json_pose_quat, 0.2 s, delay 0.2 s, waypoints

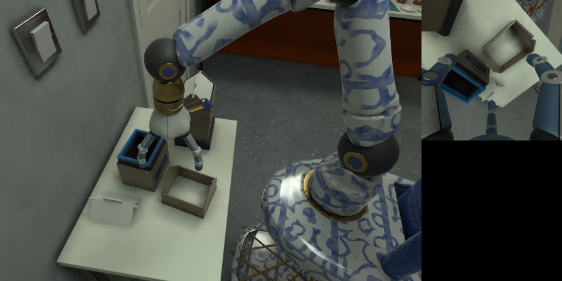R 475 73 155, 0 -1 -100, -29 96 -1, 134, tips 0 -75 147, 65 37 147, -65 38 146. Camera 290 451 656, 16 -66 -74, -95 -30 6
{"arm": {"position": [0.475, 0.073, 0.155], "rotation": [0.002, -0.145, 0.989, -0.003], "gripper": 0.134, "thumb": [0.000, -0.075, 0.147], "index": [0.065, 0.037, 0.147], "middle": [-0.065, 0.038, 0.146]}}

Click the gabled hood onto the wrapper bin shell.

{"arm": {"position": [0.416, 0.085, 0.125], "rotation": [-0.003, -0.221, 0.975, 0.000], "middle": [-0.065, 0.038, 0.147]}}
